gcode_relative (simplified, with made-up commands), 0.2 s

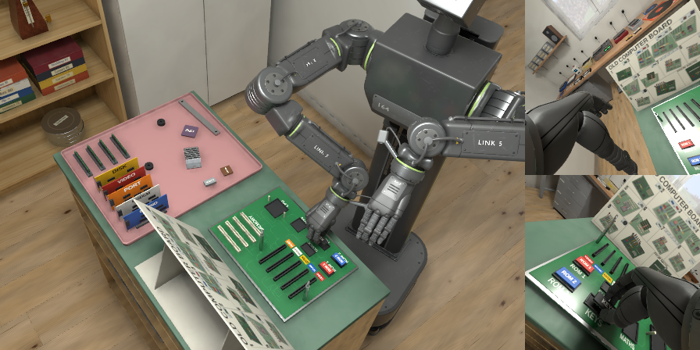R 444 -22 39, 1 -1 -100, 98 -22 1, 13, tips 13 24 105, 20 50 105, 6 49 106, -8 35 50, -18 34 46. L 515 115 330, 0 0 -100, -100 0 0, 81, tips 13 10 103, 18 -89 104, 3 -90 105, -11 -90 102, -24 -88 86. Base. Camera 1149 266 1202, -52 -36 -78, -61 79 4

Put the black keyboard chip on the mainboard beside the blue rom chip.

T1 G91 G1 X-0.4 Y-0.2 Z0.3 A0.0 B0.0 C0.0 S0.0
T2 G91 G1 X-0.2 Y-0.7 Z0.1
